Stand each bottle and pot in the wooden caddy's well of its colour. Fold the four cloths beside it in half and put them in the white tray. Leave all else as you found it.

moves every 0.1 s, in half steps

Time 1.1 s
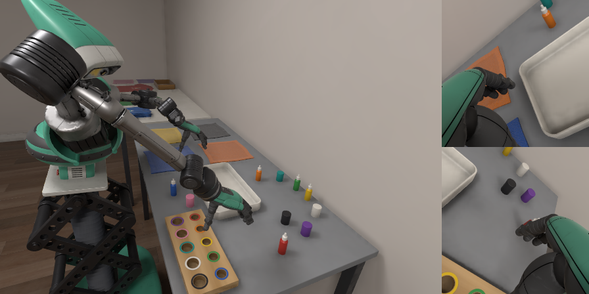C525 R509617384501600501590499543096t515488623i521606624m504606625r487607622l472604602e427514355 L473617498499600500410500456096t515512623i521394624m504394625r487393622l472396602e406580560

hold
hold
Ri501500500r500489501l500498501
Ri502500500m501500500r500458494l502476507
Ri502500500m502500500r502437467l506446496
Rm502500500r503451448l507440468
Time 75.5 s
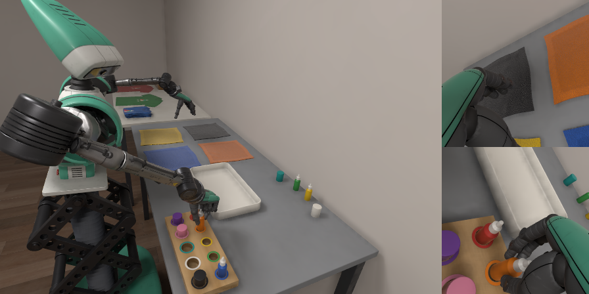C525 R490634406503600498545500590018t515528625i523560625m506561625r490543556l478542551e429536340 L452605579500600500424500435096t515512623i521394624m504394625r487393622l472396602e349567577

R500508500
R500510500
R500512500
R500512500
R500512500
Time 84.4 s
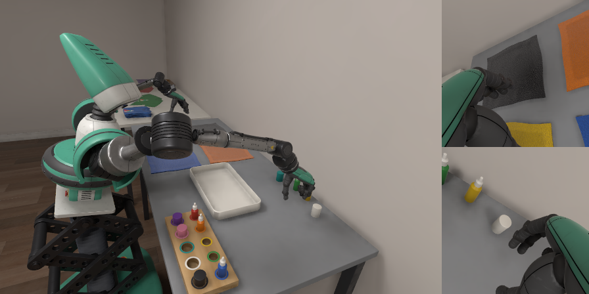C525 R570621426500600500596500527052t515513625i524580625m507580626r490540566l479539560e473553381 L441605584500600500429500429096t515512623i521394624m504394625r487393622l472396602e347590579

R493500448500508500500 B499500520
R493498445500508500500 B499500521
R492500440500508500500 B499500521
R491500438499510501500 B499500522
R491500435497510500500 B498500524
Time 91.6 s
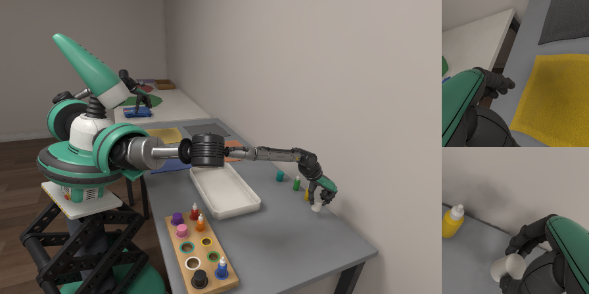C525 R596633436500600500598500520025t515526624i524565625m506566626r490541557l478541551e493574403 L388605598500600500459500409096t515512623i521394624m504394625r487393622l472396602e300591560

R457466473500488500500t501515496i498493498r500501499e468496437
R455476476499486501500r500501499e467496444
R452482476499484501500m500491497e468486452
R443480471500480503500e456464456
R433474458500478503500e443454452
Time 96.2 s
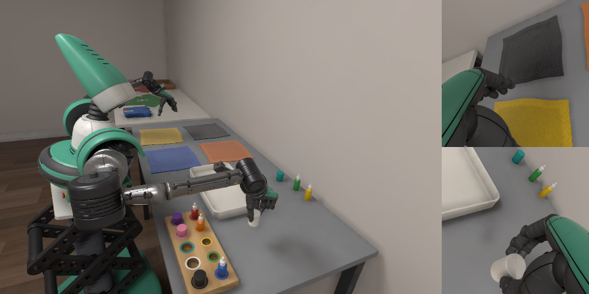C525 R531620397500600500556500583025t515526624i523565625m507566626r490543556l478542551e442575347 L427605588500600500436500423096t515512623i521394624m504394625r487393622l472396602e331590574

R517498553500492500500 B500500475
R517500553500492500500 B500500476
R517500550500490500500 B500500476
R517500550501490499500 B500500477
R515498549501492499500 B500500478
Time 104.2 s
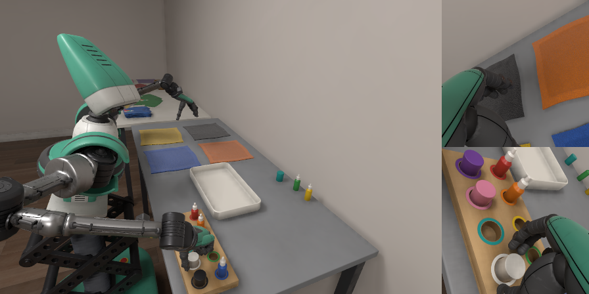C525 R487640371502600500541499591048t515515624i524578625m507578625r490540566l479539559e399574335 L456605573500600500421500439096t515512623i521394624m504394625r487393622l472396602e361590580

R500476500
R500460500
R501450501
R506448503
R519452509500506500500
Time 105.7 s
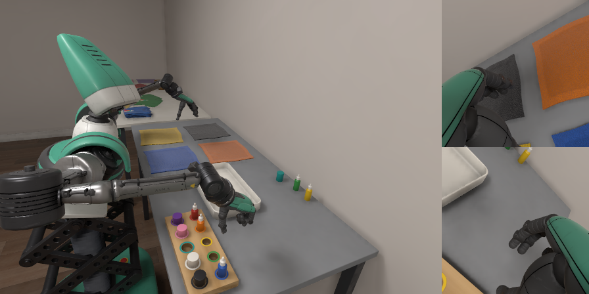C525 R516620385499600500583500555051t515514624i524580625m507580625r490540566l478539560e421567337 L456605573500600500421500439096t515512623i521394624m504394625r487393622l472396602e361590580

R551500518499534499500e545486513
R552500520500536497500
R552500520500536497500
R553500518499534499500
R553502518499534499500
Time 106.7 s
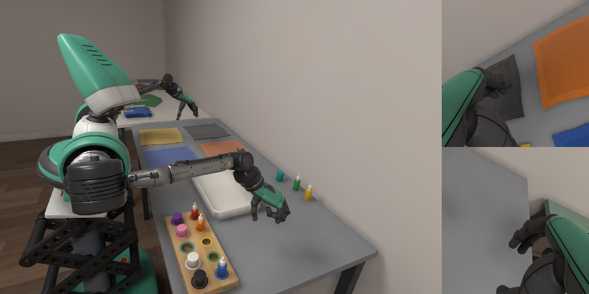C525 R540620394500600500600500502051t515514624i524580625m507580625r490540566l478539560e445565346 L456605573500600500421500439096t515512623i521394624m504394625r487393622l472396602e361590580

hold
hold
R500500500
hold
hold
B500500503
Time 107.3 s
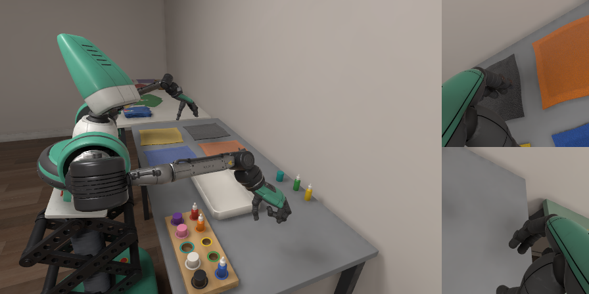C525 R541620394500600500600500501051t515514624i524580625m507580625r490540566l478539560e445564347 L456605573500600500421500439096t515512623i521394624m504394625r487393622l472396602e361590580

B500500514
B500500529
B500500543
B500500555
B500500565
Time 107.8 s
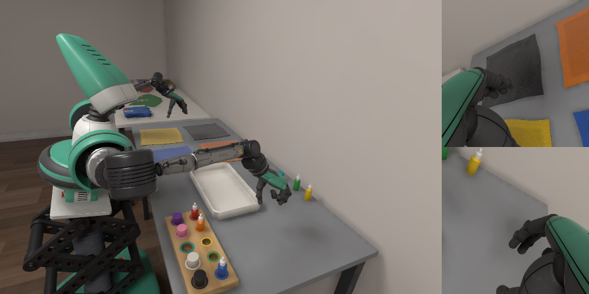C525 R547620420500600500599500516051t515514624i524580625m507580625r490540566l478539560e457564356 L437605584500600500430500428096t515512623i521394624m504394625r487393622l472396602e345590578

B500500571
B500500574
B500500572
B500500567
B500500559
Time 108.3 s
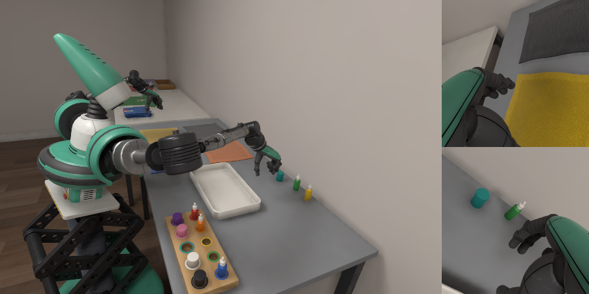C525 R549620465500600500591500541051t515514624i524580625m507580625r490540566l478539560e478564381 L400605596501600500451500413096t515512623i521394624m504394625r487393622l472396602e313590567

B500500547
B500500533
B500500518
hold
hold
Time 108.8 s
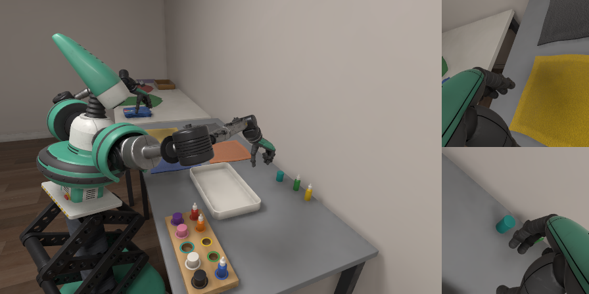C525 R547620480500600500588500548051t515514624i524580625m507580625r490540566l478539560e485564393 L388605598501600500458500409096t515512623i521394624m504394625r487393622l472396602e300590560

hold
R506500503500506500500
R513502506500512500500
R525506514500520500500
R535510521500528500500
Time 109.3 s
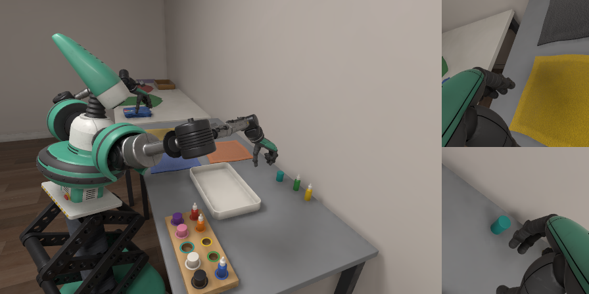C525 R550621482500600500592500538051t515514624i524580625m507580625r490540566l478539560e486561397 L388605598501600500458500409096t515512623i521394624m504394625r487393622l472396602e301590560

R541512523499534499500
R541512523500536497500
R541512523501538499500
R542512525501538499500
R542510525500536497500
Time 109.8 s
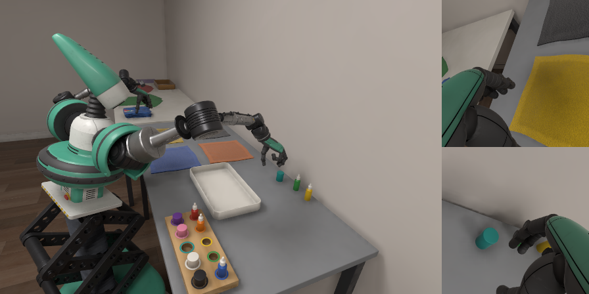C525 R562625489500600500600500505051t515514624i524580625m507580625r490540566l478539560e489555417 L388605598500600500458500409096t515512623i521394624m504394625r487393622l472396602e301590560

R542512525499536499500
R544512526499536499500e518526573
R542518525500534497500e522540568
R539530522501526499500e520548556
R536540519501516499500e520552547
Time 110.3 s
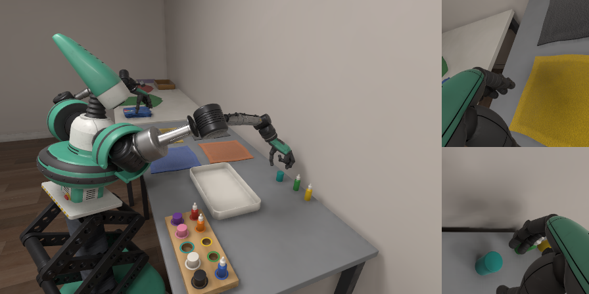C525 R572630495499600500597501477051t515514624i524580625m507580625r490540566l478539560e494563436 L388605598501600500458500409096t515512623i521394624m504394625r487393622l472396602e301591560

R526546513e516546530
R516544506
R507540501
R503530500
R499522499
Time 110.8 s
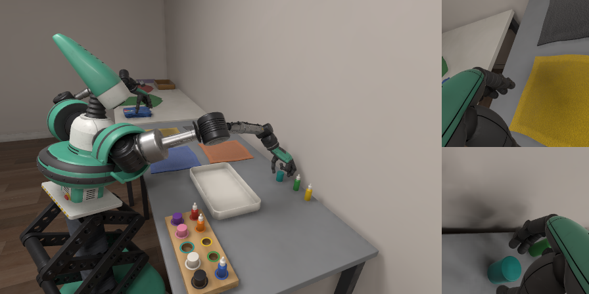C525 R576641497500600500597500475051t515514624i524580625m507580625r490540566l478539560e496571441 L388605598501600500458500409096t515512623i521394624m504394625r487393622l472396602e301591560

R499512499500500500500
R500504500
hold
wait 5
R499500501
hold
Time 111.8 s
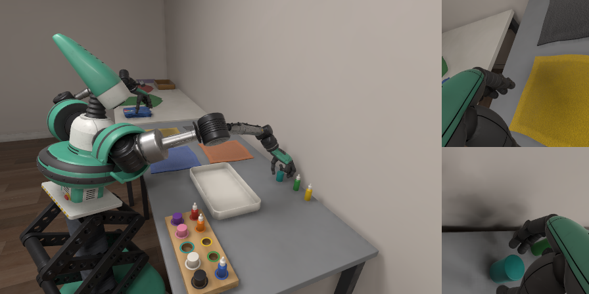C525 R576642497500600500597500475051t515514624i524580625m507580625r490540566l478539560e496572441 L388605598501600500458500409096t515512623i521394624m504394625r487393622l472396602e301591560

hold
hold
R499500499
R497500497t500503500i500497500m500497500
Rt500506500i500495500m500495500
R499498499i500495500
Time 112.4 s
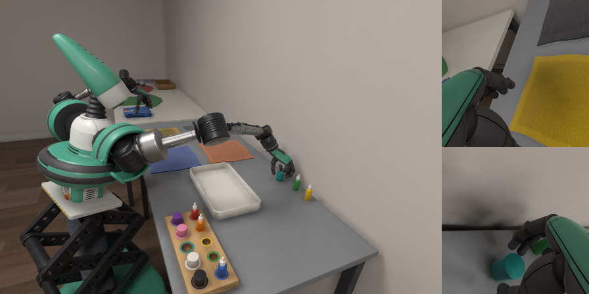C525 R575642497500600500597500475044t515517625i524576625m507576625r490540566l478539560e496571441 L388605598501600500458500409096t515512623i521394624m504394625r487393622l472396602e301591560

Rt500505500i500495500m500495500
Rt500504500i500495500m500495500
Rt500504500i500495500m500495500
Rt500504500i500496500m500495500
Rt500505500i500496500m500495500
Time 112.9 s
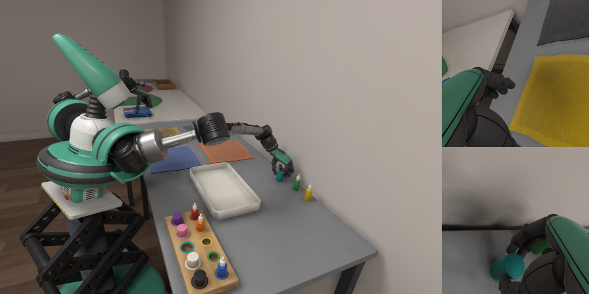C525 R575642497500600500597500475031t515523625i524569625m507569625r490540566l478539560e496571441 L388605598501600500458500409096t515512623i521394624m504394625r487393622l472396602e301591560

Rt500505500i500496500m500495500
Rt500500499i500496500m500495500
Rt500503499i500499500m500499500
Rt501510498i499498499m499498499r500500499l501500499
Rt501516497i499496499m499496498r500500497l501500497
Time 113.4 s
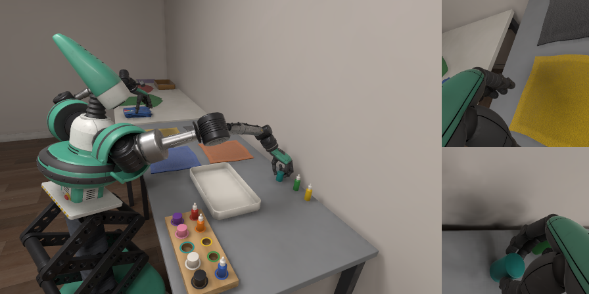C525 R575642497500600500597500475027t515526624i524567625m506567626r490540565l479539559e496571441 L388605598501600500458500409096t515512623i521394624m504394625r487393622l472396602e301591560

Rt501516496i499494498m500494497
Ri499492498m500492497r500500497l501500497
Rr500500497l500500498
Rr500500497l500500498
Rr500500497l500500498
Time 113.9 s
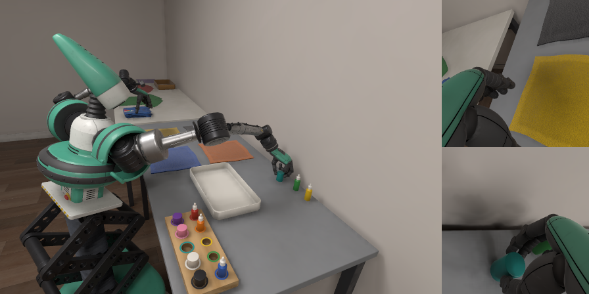C525 R575642497500600500597500475025t515527624i524567625m506567625r490540560l479539554e496571441 L388605598501600500458500409096t515512623i521394624m504394625r487393622l472396602e301591560

hold
R500498500r500501497l500501498
R500492500
R499482499
R496468499r500501499l500501498
R494456497
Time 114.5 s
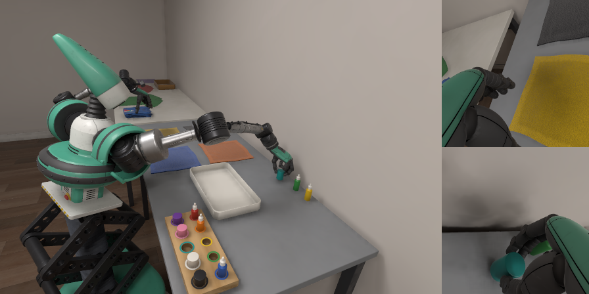C525 R575639497500600500597500475025t515527624i524567625m506567625r490541557l478541552e496570440 L388605598500600500458500409096t515512623i521394624m504394625r487393622l472396602e301591560

R488452495500494500500
R481456491500486500500r499501499l500501500
R472462486500476500500
R466468483499468501500
R462472482500464503500
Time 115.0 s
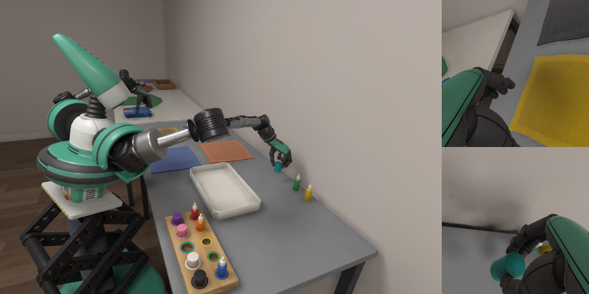C525 R569628494500600500600500491025t515527624i524567625m506567625r490542556l478542551e494564428 L388605598501600500458500409096t515512623i521394624m504394625r487393622l472396602e301591560

R461474484501464501500
R461480484501464501500
R462486485499464501500
R462490485499464501500
R462492488500464503500t500513497r500501499
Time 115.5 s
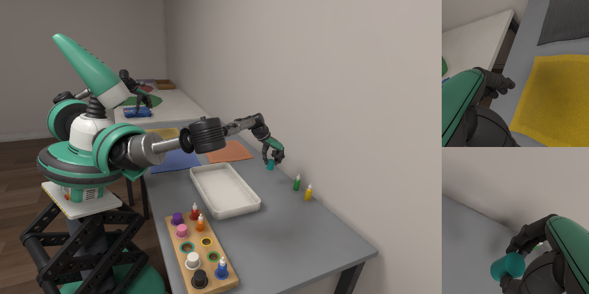C525 R559623490501600500597500525025t515527624i524567625m506567625r490542556l478542551e492565410 L388605598501600500458500409096t515512623i521394624m504394625r487393622l472396602e301591560

R464494486501464501500
R464496486501464501500
R462496485500464503500
R462496485499464501500
R464496486500464500500
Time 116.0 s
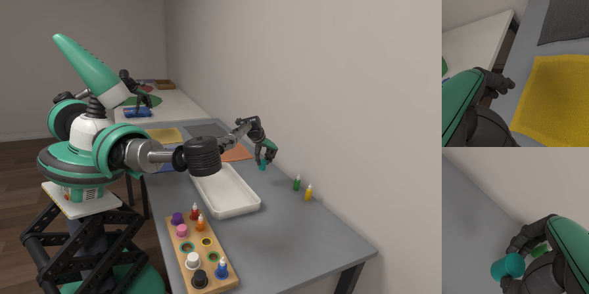C525 R549622486500600500584500555025t514526624i524567625m506566625r490543556l478542551e490575396 L388605598501600500458500409096t515512623i521394624m504394625r487393622l472396602e301591560

R462494488501464501500
R462494488500464503500
R464494486499464501500
R464494486500464500500
R464496486501464501500
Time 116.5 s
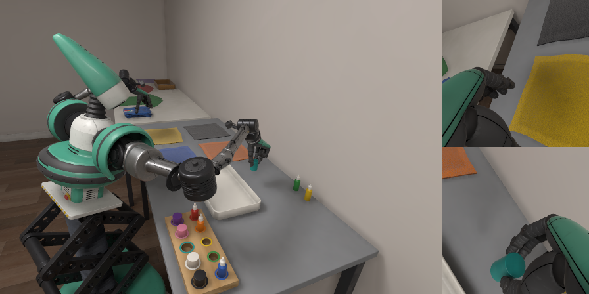C525 R540621482501600500561499579025t514526624i524567625m506566625r490543556l478542551e488589388 L388605598501600500458500409096t515512623i521394624m504394625r487393622l472396602e301591560

R467496486500468503500
R472496489499472501500
R480496493499480501500
R487498494499488501500
hold
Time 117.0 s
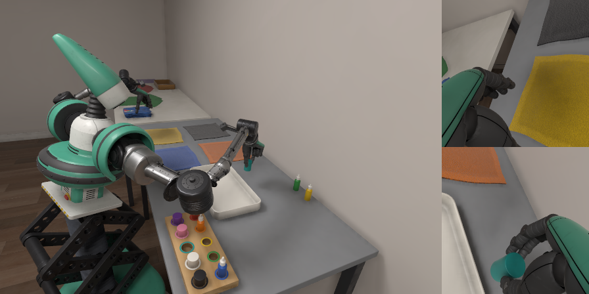C525 R533620479500600500542500591025t514526624i524567625m506566625r490543556l478542551e486596386 L388605598501600500458500409096t515512623i521394624m504394625r487393622l472396602e301591560

hold
R500498500
hold
hold
B500500493
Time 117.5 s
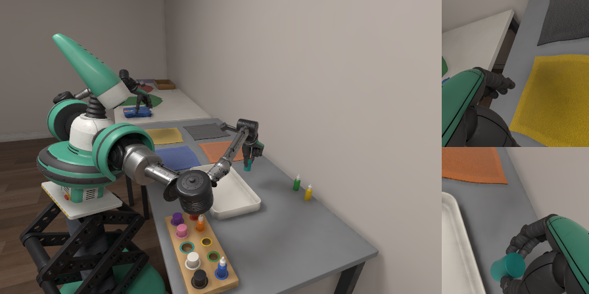C525 R533620479500600500542500591025t514526624i524567625m506566625r490543556l478542551e487596386 L388605598501600500458500409096t515512623i521394624m504394625r487393622l472396602e301591560

B500500479
B500500464
B500500451
B500500440
B500500432
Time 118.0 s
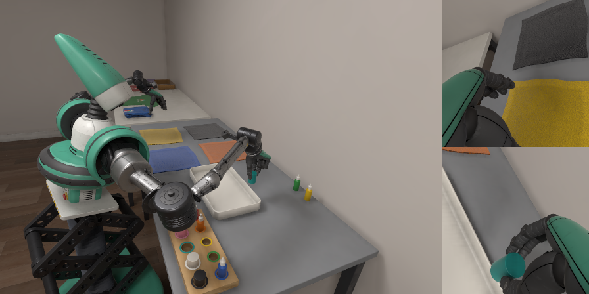C525 R536620452500600500556500583025t514526624i524567625m506566625r490543556l478542551e476596370 L413605593501600500443500418096t515512623i521394624m504394625r487393622l472396602e317591569

B500500428
B500500426
B500500428
B500500434
B500500444
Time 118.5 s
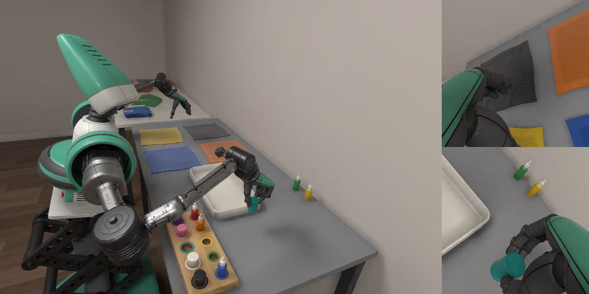C525 R531620410500600500576500566025t514526624i524567625m506566625r490543556l478542551e452596346 L449605577500600500424500435096t515512623i521394624m504394625r487393622l472396602e350591579

B500500455
B500500469
B500500484
hold
hold
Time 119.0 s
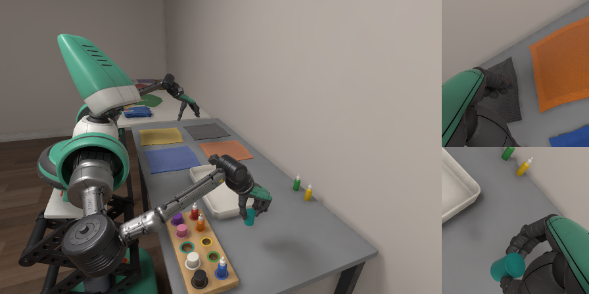C525 R528620397500600500580500559025t514526624i524567625m506566625r490543556l478542551e442596338 L458605571500600500420500441096t515512623i521394624m504394625r487393622l472396602e363591581

hold
hold
R487500496500496500500
R471500493500488500500
R448498489500478500500
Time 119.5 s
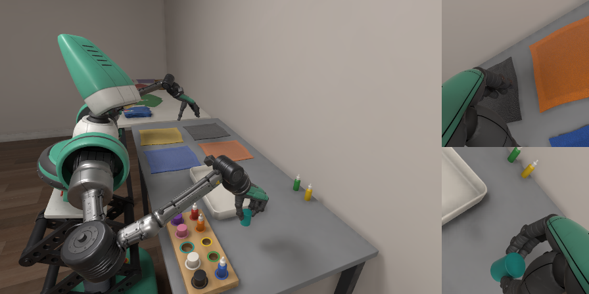C525 R524620397500600500577500564025t514526624i524567625m506566625r490543556l478542551e441601338 L458605571500600500420500441096t515512623i521394624m504394625r487393622l472396602e363591581

R428498484500470500500
R417500479501466501500
R412502478501464501500
R411504480500464503500
R411508480500466503500
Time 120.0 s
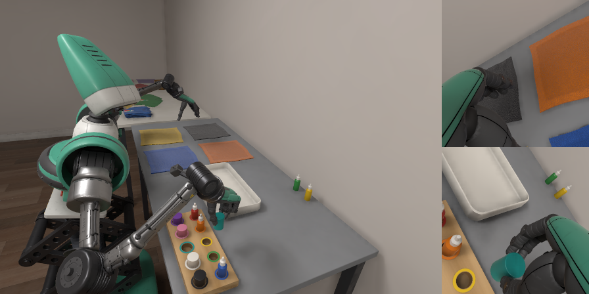C525 R502621391501600501554499584025t514526624i524566625m506566625r490543556l478542551e432622341 L458605571500600500420500441096t515512623i521394624m504394625r487393622l472396602e363591581

R414516477500474503500e451548513
R415524475499482501500e432534504
R425528479499486501500e428516497
R441530485499490504500e436512499
R465530491500494503500e458512505
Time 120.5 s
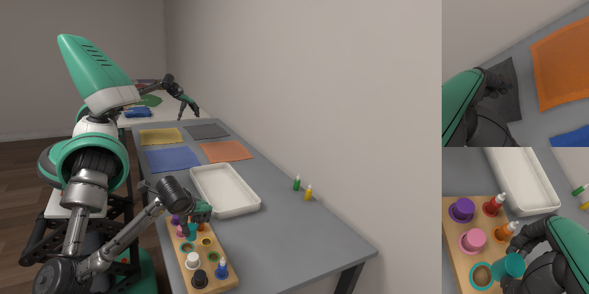C525 R483628385501600500542500591025t514526624i524566625m506566625r490543556l478542551e416631343 L458605571500600500420500441096t515512623i521394624m504394625r487393622l472396602e363591581

R483530495
R493528499
R494522500t502514497
R494516500
R497510500
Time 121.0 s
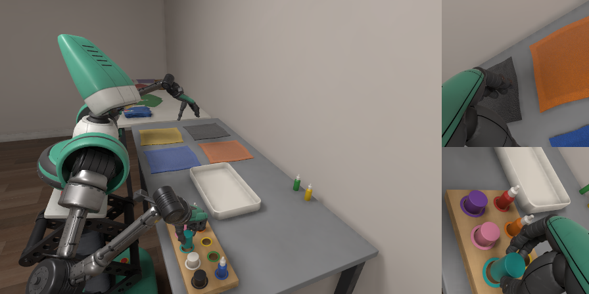C525 R481634385500600500541500591025t515526624i524567625m506566625r490543556l478542551e410635345 L458605571500600500420500441096t515512623i521394624m504394625r487393622l472396602e363591581

R500504500
hold
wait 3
R500500497
hold
R499500499
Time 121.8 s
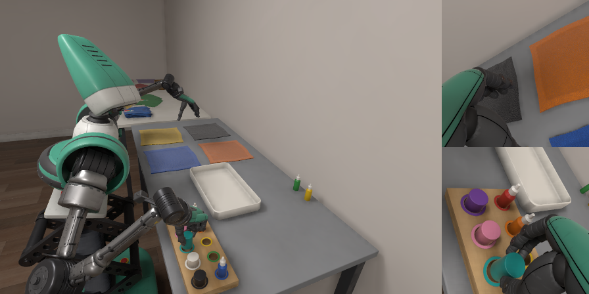C525 R481634385500600500541500591025t515526624i524567625m506566625r490543556l478542551e409635345 L458605571500600500420500441096t515512623i521394624m504394625r487393622l472396602e363591581

hold
hold
R499502499501500499500
R497506497503500497500
R497506500
R499504501
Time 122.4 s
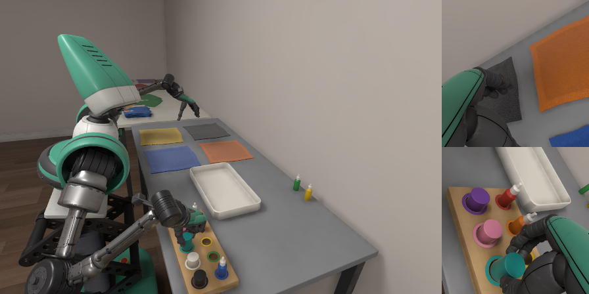C525 R481636385502600501541498591025t515526624i524567625m506566625r490543556l478542551e408636346 L458605571500600500420500441096t515512623i521394624m504394625r487393622l472396602e363591581

R500506500
R500508500
R500510500
R500512500
R500512500
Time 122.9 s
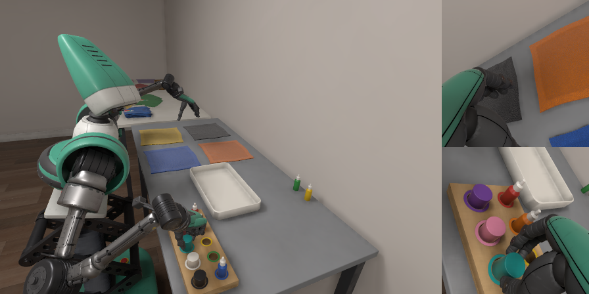C525 R481638384501600501541498591025t515526624i524567625m506566625r490543556l478542551e407637346 L458605571500600500420500441096t515512623i521394624m504394625r487393622l472396602e363591581

R500512500
R500510500
R499508499
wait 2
R500500500
hold
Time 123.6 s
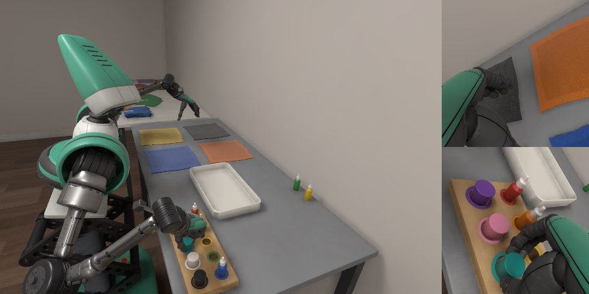C525 R481641384502600501541498591025t515526624i524567625m506566625r490543556l478542551e405638347 L458605571500600500420500441096t515512623i521394624m504394625r487393622l472396602e363591581

Rt500510498i499494499m500495499
Rt500504499i500498499m500498499
Rt500499500i500501500m500501500
Rt500499500m500501500
Rt500499500i500502500m500502500
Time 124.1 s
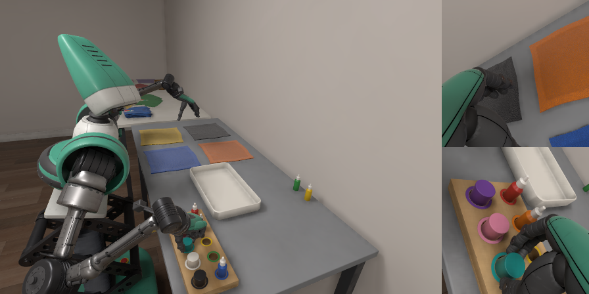C525 R481641384502600501541498591029t515524625i524568625m506568625r490543556l478542551e405638347 L458605571500600500420500441096t515512623i521394624m504394625r487393622l472396602e363591581

Rt500498500i500503500m500502500
Rt500494500i500506500m500506500r500499501l500499501
Rt500492500i500508500m500509500r500499502l500500503
Rm500507500r500498506l500499504
Rr500499504l501498506
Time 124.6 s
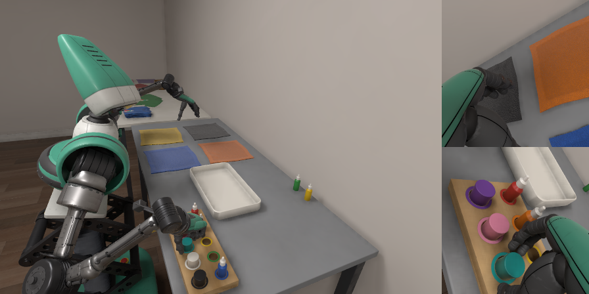C525 R481641384502600501541498591046t515517625i524577625m506577625r490541560l478541555e405638347 L458605571500600500420500441096t515512623i521394624m504394625r487393622l472396602e363591581

hold
Rr500498503l500500502
Rr500498503l500500502
Rr500499503
hold
Rr500501501l501499501
Rr500501501
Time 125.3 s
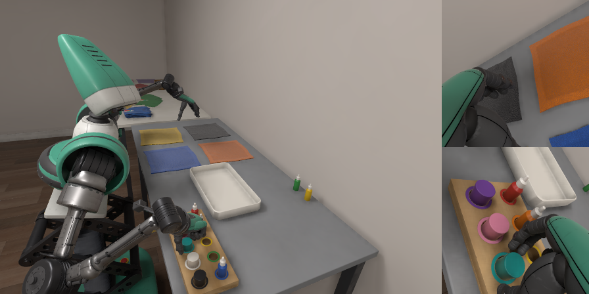C525 R481641384502600501541498591047t515516625i524577625m506578625r490539565l478539560e405638347 L458605571500600500420500441096t515512623i521394624m504394625r487393622l472396602e363591581

R500498500r500501501
R500492500
R500482500
R500466500
R500452500e519472479
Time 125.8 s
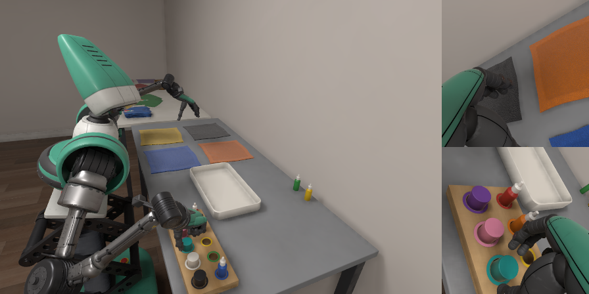C525 R481635384502600501541498591047t515516625i524577625m506578625r490540566l479539560e407637346 L458605571500600500420500441096t515512623i521394624m504394625r487393622l472396602e363591581

R506446500e520458469
R513446501500502500500e527458473
R533454502500514500500e536464478
R554460503499528501500
R568468502497534503500
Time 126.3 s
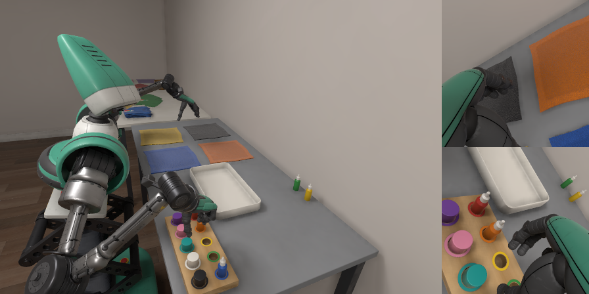C525 R489623385501600501553499585047t515516625i524577625m506578625r490540566l479539560e416626340 L458605571500600500420500441096t515512623i521394624m504394625r487393622l472396602e363591581

R572472500499536501500
R568480499500538500500
R563484495499538499500
R556492491499536499500
R552498487500538497500
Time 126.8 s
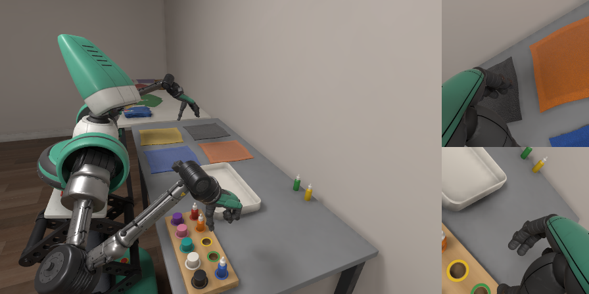C525 R506618384499600500578501563047t515516625i524577625m506578625r490540566l479539560e426616337 L458605571500600500420500441096t515512623i521394624m504394625r487393622l472396602e363591581

R547502486500538497500
R546500485499536499500
R547500486499536499500
R547500486499538499500
R547500486499538499500
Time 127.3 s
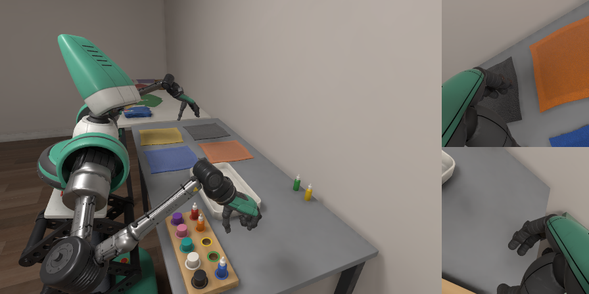C525 R519619381499600500594501533047t515516625i524577625m506578625r490540566l479539560e431610336 L458605571500600500420500441096t515512623i521394624m504394625r487393622l472396602e363591581

R547502486499536499500
R547500486500536497500
R547500486500538497500
R547500486499538499500
R547500486499536499500
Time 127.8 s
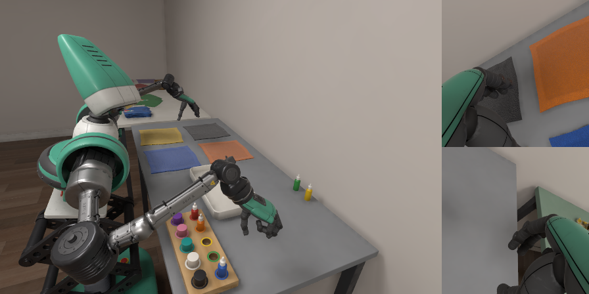C525 R532619377500600500600500499047t515516625i524577625m506578625r490540566l479539560e437600337 L458605571500600500420500441096t515512623i521394624m504394625r487393622l472396602e363591581

R547500486499536499500
R546500485499536499500
R542498486499532499500
R536498489499528499500
R525498493500520500500
